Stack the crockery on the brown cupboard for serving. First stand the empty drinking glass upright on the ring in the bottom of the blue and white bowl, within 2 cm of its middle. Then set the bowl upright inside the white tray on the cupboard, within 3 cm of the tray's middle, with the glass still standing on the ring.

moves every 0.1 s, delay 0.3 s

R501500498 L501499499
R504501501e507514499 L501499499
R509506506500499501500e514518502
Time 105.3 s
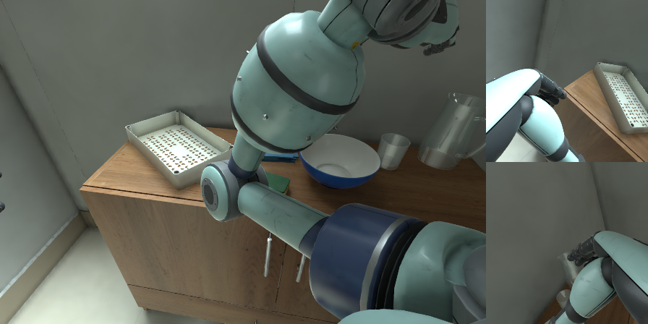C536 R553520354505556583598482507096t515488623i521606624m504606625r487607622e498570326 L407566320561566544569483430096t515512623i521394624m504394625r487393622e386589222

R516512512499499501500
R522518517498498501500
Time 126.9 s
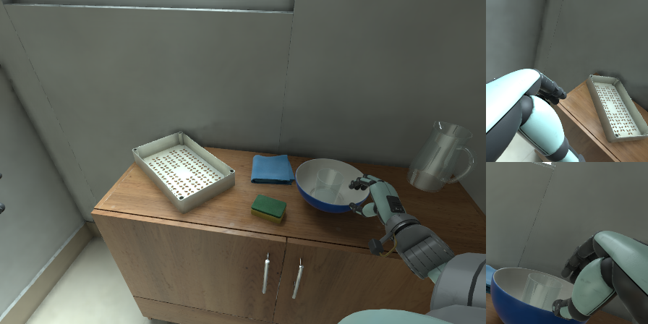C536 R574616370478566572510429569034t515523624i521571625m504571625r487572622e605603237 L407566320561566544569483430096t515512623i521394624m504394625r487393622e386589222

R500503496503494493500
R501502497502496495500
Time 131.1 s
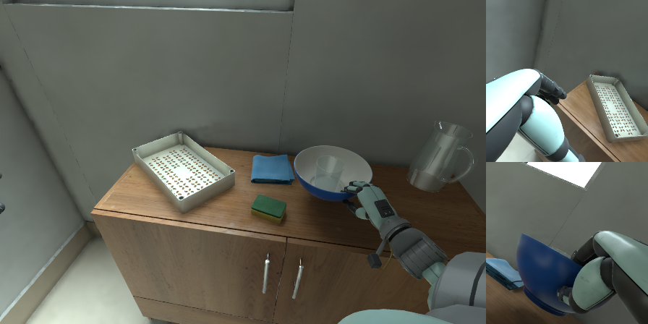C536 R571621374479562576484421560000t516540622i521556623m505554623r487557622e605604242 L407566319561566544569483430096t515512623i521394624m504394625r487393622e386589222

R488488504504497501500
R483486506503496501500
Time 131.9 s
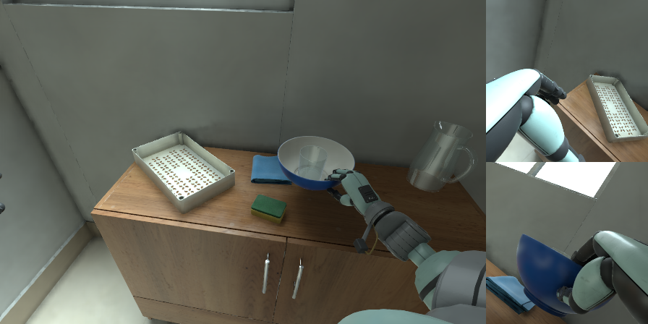C536 R557613381470561573478421557000t516540622i521556624m505554623r488556622e610602255 L407566319561566544569483430096t515512623i521394624m504394625r487393622e386589222

R462489515503491501500
R461492515503491501500r500497499
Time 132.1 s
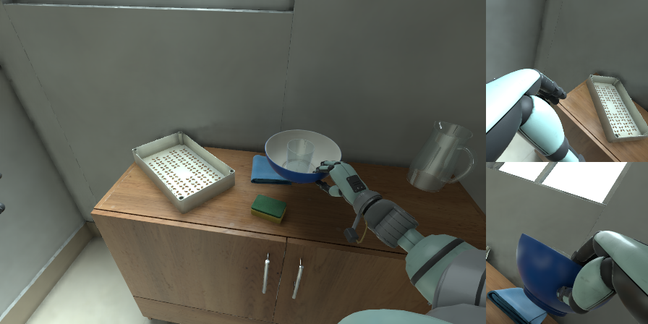C536 R550610384467562572476421557000t516540622i521556624m505554623r488556622e611601259 L407566319561566544569483430096t515512623i521394624m504394625r487393622e386589222

R460495515503492501500
R460495515503492502500
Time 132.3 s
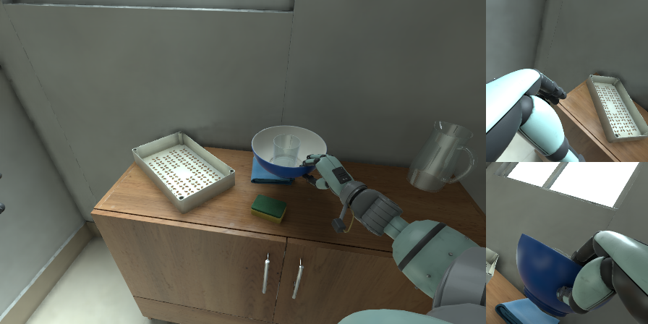C536 R540608388462562569471421555000t516540622i521556624m505554623r488556622e612599271 L407567319561566544569483430096t515512623i521394624m504394625r487393622e386589222

R460495516503491502500
R460495516504491501500
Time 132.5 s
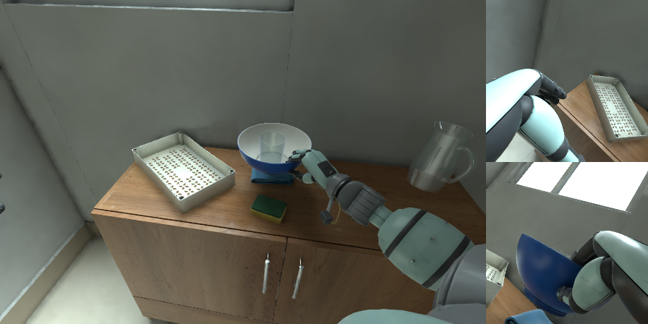C536 R531608392458562566468422553000t516540622i521556624m505554623r488557622e610599280 L407567319561566544569483430096t515512623i521394624m504394625r487393622e386589222

R460495516504492501500
R460495515503492502500
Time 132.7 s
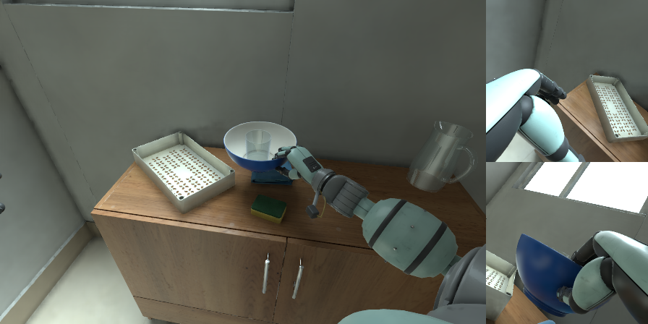C536 R524608395455562564466422552000t516540622i521556624m505554623r488557622e608599284 L407567319561566544569483430096t515512623i521394624m504394625r487393622e386589222

R460494515503491502500
R460494515503491502500
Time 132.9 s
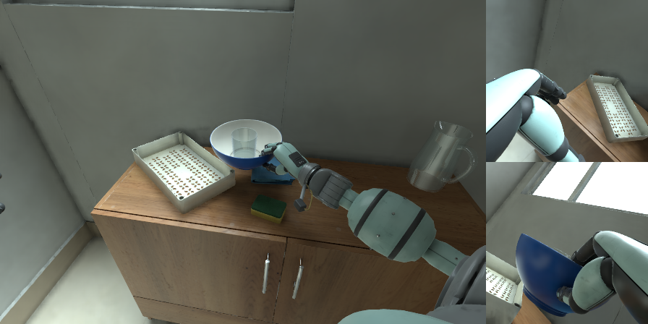C536 R513608400450562561461422548000t516539622i521556624m505554623r488557622e603598296 L407567319561566544569483430096t515512623i521394624m504394625r487393622e386589221

R460494516503491502500
R459496516503492502500t503527486i499489496m500496497r500496498
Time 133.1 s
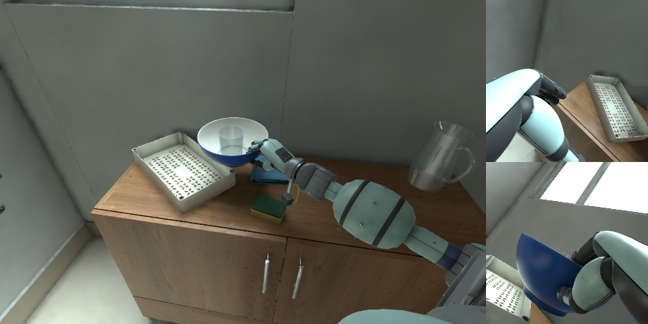C536 R504608404447562557458422546000t516539622i521556624m505554623r488557622e598596304 L407567319561566544569483430096t515512623i521394624m504394625r487393622e386589221

R460497516503492502500
R459498515502491502500
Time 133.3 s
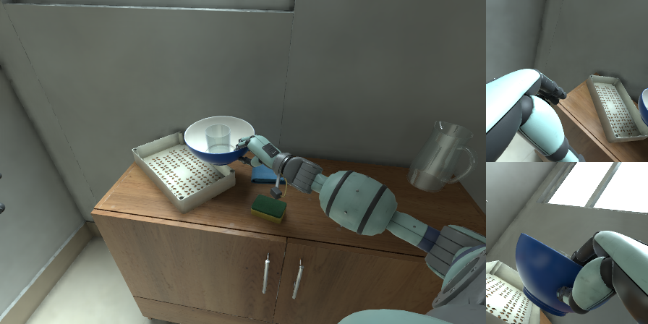C536 R495608408443562554456422543000t516540622i521556624m505554623r488557622e593594312 L407567319561566544569483430096t515512623i521394624m504394625r487393622e386589221

R462497514502492502500
R465497512503493503500
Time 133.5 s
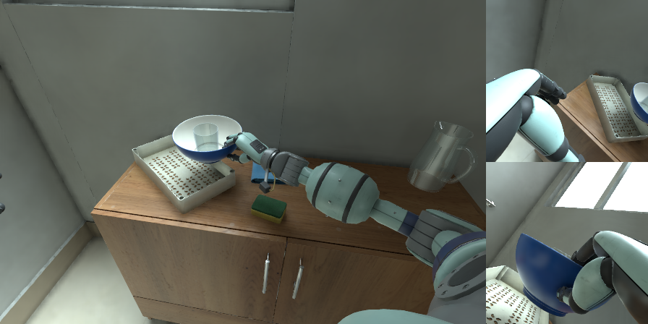C536 R486609412441562551453422541000t516540622i520556624m505553623r487556622e586592319 L407567319561566544569483430096t515512623i521394624m504394625r487393622e386589221

R470498510503494503500
R475497507502494503500
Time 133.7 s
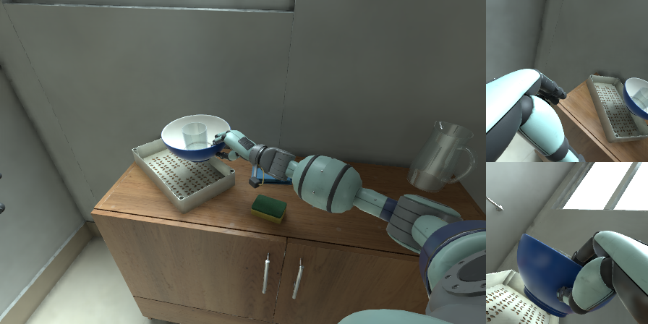C536 R478610415438563547450422538000t516539622i520556624m505553622r487556622e580588325 L407567319561566544569483430096t515512623i521394624m504394625r487393622e386589221

R481496505502496502500
R487495503503497502500
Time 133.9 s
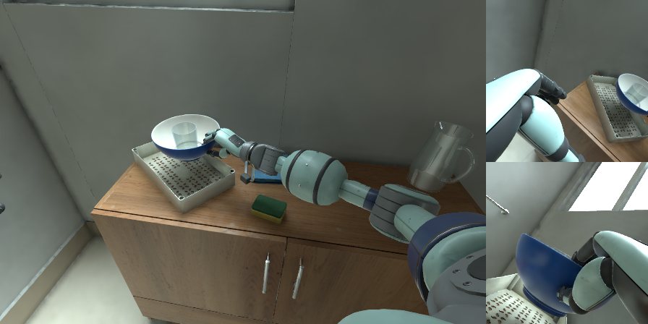C536 R472611418436562545449422536000t516539622i520556624m505553622r487556622e573587329 L407567319561566544569482430096t515512623i521394624m504394625r487393622e386589221

R493495500
hold
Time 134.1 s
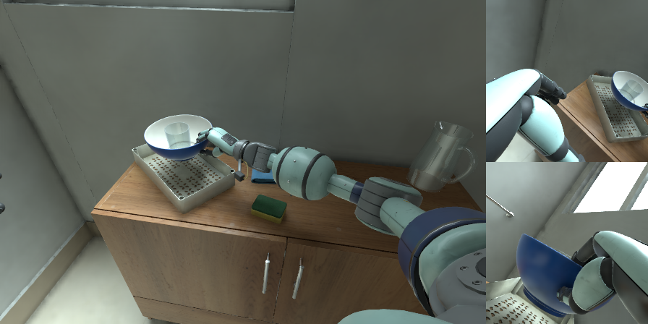C536 R468611420434562542448422535000t516539622i520556624m505553622r487556622e570586331 L407567319561566544569482430096t515512623i521394624m504394625r487393622e386589221

R501494497
R501495497501500504500
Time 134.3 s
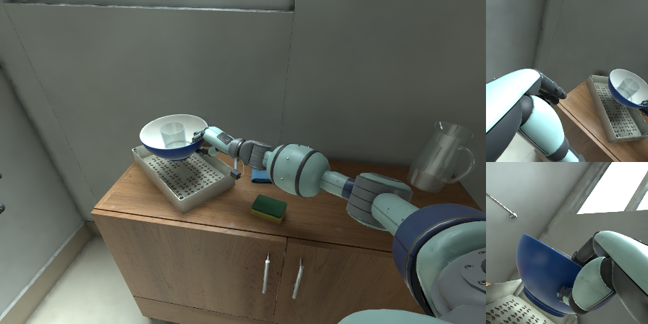C536 R465611421434562541447422533000t516539622i520556624m505554622r487556622e565585333 L407567319561566544569482430096t515512623i521394624m504394625r487393622e386589221

R501495497
hold
